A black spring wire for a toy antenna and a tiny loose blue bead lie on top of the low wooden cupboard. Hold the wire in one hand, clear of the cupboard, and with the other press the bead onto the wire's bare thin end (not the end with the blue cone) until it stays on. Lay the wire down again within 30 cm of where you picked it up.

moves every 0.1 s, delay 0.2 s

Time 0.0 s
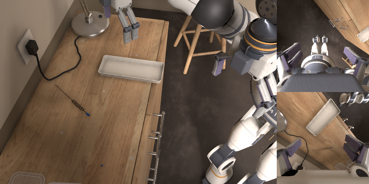C552 R483634413500600500556500417120e537588374 L552621342500600500444500583120e597581295

hold
R500501500
R501504501501502497500
R502510501501504494500e495501504
R502518502503507490500e492500508
R503524503504509487500e490501511
R504528504506510484500e486504513
R504531504509511483500e484505516
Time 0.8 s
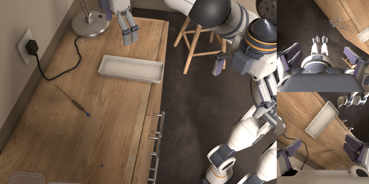C552 R484637413507600501552497414120e535588375 L552621342500600500444500583120e597581295

R502532503511511484500e483504519
R500533501513511486500e482506520
R496531499515510489500e482507521
R491529496516510493500e481508524
R484526494516509499500e482508526
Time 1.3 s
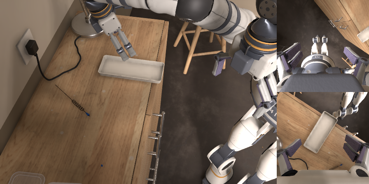C552 R485653415536593513534500406120e527591383 L552621342500600500444500583120e597581295

R478523491515510505500e483509528
R472519487512511511500e485510527
R467513484509513517500e488508527
R462507481505516522500e490507527
R460501478501519525500e490507526
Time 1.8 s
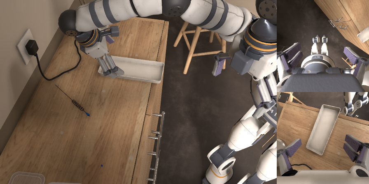C552 R476665411541586530516525405120e518596396 L552621342500600500444500583120e597582294

R459496476496523526500e493506524
R460490475492525526500e495504523
R462486475489526524500e495505520
R466483478488526521500e497504517
R470482482487524517500e499503514
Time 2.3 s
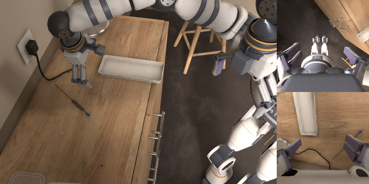C552 R457665401513597522472525407120e514601407 L552621342500600500444500583120e597581295

R475482485487521514500e499502513
R481485489489517511500e498502512
R487489493492512507500
R492494496495507504500
R496497498
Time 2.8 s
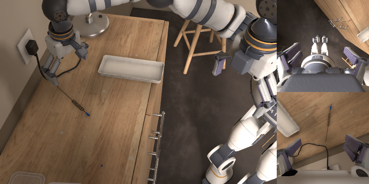C552 R443657393490600502435495424120e512603414 L552621342500600500444500583120e597581295

hold
R500500500
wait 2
R497507501500500500471 L497502500499503501497
R494515501500500500460 L492505500497506502492
R491524502500500500460 L487509500495509504500
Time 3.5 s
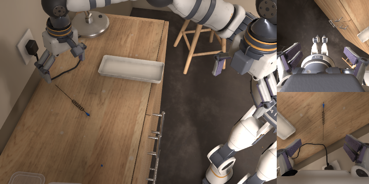C552 R441655392487599498430490429120e512603414 L552621342500600500444500583120e597582295

R489528502500500501460 L484510499493512505485
R491531502 L482512499492514506500
R494530501500500501460 L480513499492515507494
R497526501500500500460 L479514499492516507500
R499522500499500500460 L479514499491517508494e492506503
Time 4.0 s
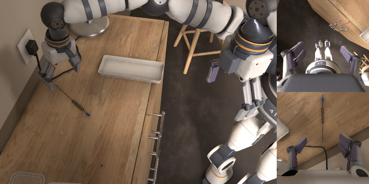C552 R437666393487599498430489429082e509609413 L546625342493599492458505591105e594582298

R499518500499500500467 L479514499491516508500
R499513500 L480514500491516508493
R500507500 L479513500492516507500
L479514499492517507494
L479514499492516507500
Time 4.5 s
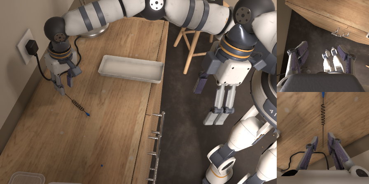C552 R436677393487599498430489429030e508613414 L536632342477596482484515598085e591585300

L479514500491516508493
L479513500491516508500e494507498
L480513500491517507494
L479513499492517507500
L479514499492516507494
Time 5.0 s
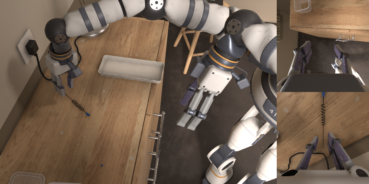C552 R436677393487599498430489429030e508613414 L525639342460589477509529595072e588587300

L479514500492516508500
L479514500492516508493
L479513500492517507500
L479513500492517507494e494510494
L479513500492516507500e494511493
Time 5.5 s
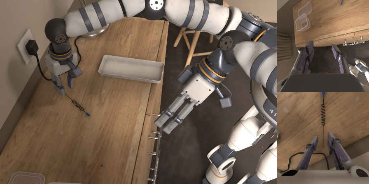C552 R436677393487599498430489429030e508613414 L515646341444580478530545584052e586591299

L479513500492516508494
L480514500492516507500
L481513500492516507495
L483511500493514506500
L485510500494513506497
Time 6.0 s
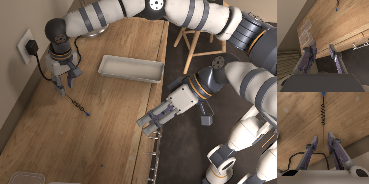C552 R436678393487599498430489429030e508613414 L504652342430569485545560566040e583595297

L487509499495511505500
L489507499496509504500
L492505499497506503500
L494504500497505502500
hold
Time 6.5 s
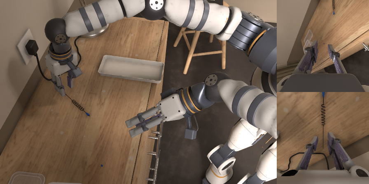C552 R436677393487599498430489429030e508613414 L497657342422562494552570549032e581599295

hold
hold
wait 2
R500501500500500500485
R499503500
R499505500
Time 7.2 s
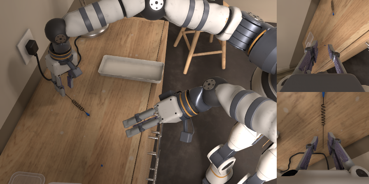C552 R436677393487599498430489429030e508613414 L495658342420560496552573545032e581600295

R499505499501500500500
R499505499
R499505500
R499506500
R499505500
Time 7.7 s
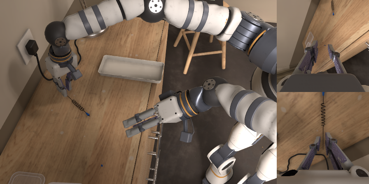C552 R436680393487599499430490429015e508615413 L495658342420560496552573545032e581600295

R498505500
R498504500
R498504500
R498503501
R498503501
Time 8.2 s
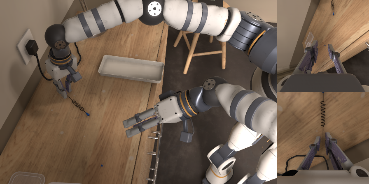C552 R435682393487599498430490429015e507617412 L495658342420560496552573545032e581600295

R499503501
R499504501
R498504501
R498504501
R498503501
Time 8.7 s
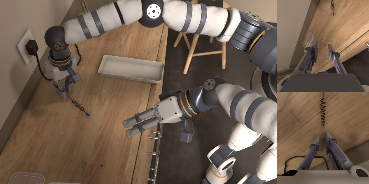C552 R434684393487599498430490429015e507618412 L495658342420560496552573545032e581600295

R498503501
R498503501
R498504501
R500500500
hold
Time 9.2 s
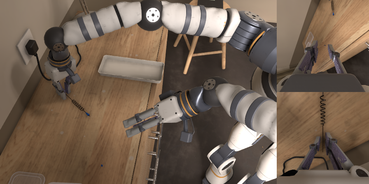C552 R434685394487599498430490429015e506620411 L496658342420560496552573545032e581600295

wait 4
R500501500
hold
R500502500
R500502500500500500485
hold
hold
hold
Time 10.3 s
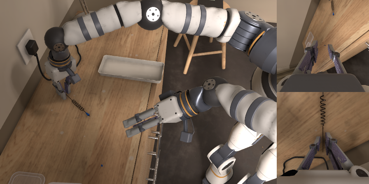C552 R434685394487599498430489429014e506620411 L496658342420560496552573545032e581600295

hold
hold
hold
hold
R500491500
R500481500
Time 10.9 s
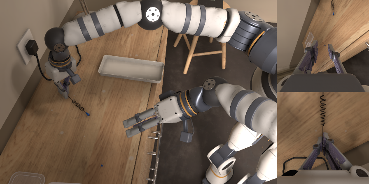C552 R434686394487599498430489429000e506620411 L495658342420560496552573545032e581600295

R502470498
R506465495
R516468486502502499500
R528474476504503498500
R536482469505504497500
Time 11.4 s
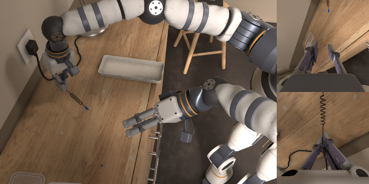C552 R435674392486599498430489429000e508615411 L495658342420560496552573545032e581600295

R539487466505505497500
R540490466505505497500e512477488
R540491466504505496500
R539490467504505496500
R537492468504505497500
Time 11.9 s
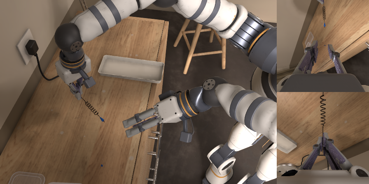C552 R452666377489599508425497434000e514599408 L495658342420560496552573545032e581600295

R533493471504504497500
R529495474503503497500
R523497477
R519499479501501499500
R514500483
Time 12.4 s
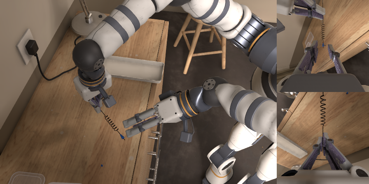C552 R469662362494599515421504439000e520592399 L495658342420560496552573545032e581600295

R510501487
R506501493
hold
hold
hold
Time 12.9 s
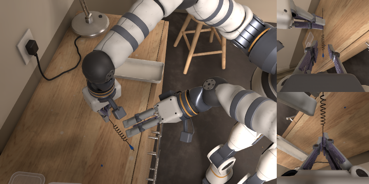C552 R474662356495599515420505440000e523590394 L495658342420560496552573545032e581600295

hold
L495504499500500500493
L490508499
L487511499501500501500
L487511499
L489509499501500501500
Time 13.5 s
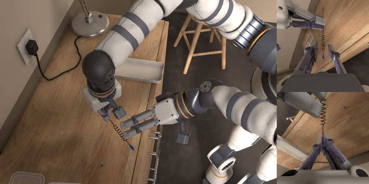C552 R474662356495599515420505440000e523590394 L493660342420560496552572545030e580601295

L492507499
L496504499
hold
hold
hold
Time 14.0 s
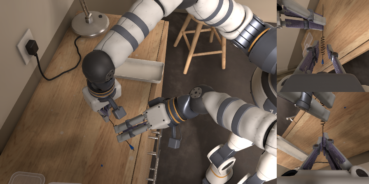C552 R474662356495599515420505440000e523590394 L489664341420560496552572546025e577605296

L500500501500500500476
hold
L500500500
hold
hold
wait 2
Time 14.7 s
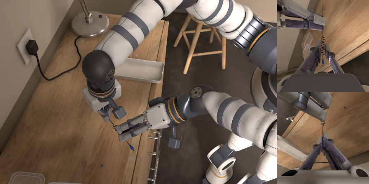C552 R474662356495599515420505440000e523590394 L489664341420560496552572546011e577605296

hold
R500500500500500500524
hold
hold
hold
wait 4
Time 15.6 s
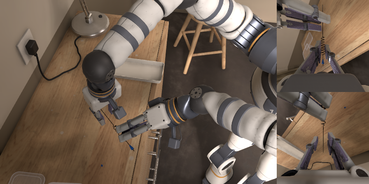C552 R474662356495599515420505440030e523590394 L489664341420560496552572546011e577605296

R500495499
R501487498
R501481492499499499500e501500498
R500480483498496499500
R498493473496491498500 L503500498501500500500
R496512463495487497500 L509500493503499500500
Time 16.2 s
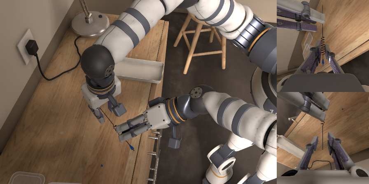C552 R474656354495599514421505439030e524589394 L489664341420560496552572546011e577605296

R494526459494485496500 L516501487505498500500
R493531457494484496500 L522502482506497500500
R494530462493486497500 L527502479507497500500
R496530468494488498500 L530502477508497500500e521503464
R497529478496492499500 L530502477508497499500
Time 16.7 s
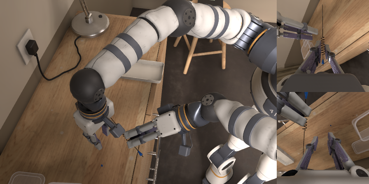C552 R471664336499600505437503423030e520601382 L496664336419559498550570552011e580604290

R498529487498495500500 L527502478508497499500
R498525495 L523502481507497499500
R499519499 L520502485506497499500
R500512500 L516502488504498499500
R500506500 L513502490503498500500
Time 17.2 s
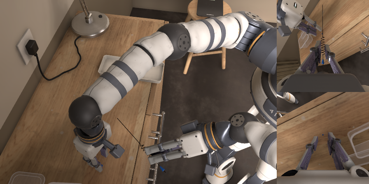C552 R470677328500600501445501416030e518613375 L509665325420559502547562563011e591605274

L508501493502499500500
L504501497
hold
hold
hold
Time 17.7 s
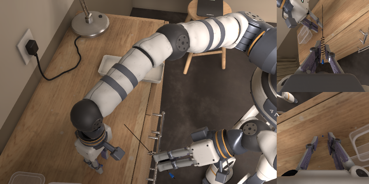C552 R470679328500600500445500417030e518614375 L514665322420559503546559566011e596606269

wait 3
R499505501500500500483
R497510502
R497513503
R498511502
R499509501
R500507500
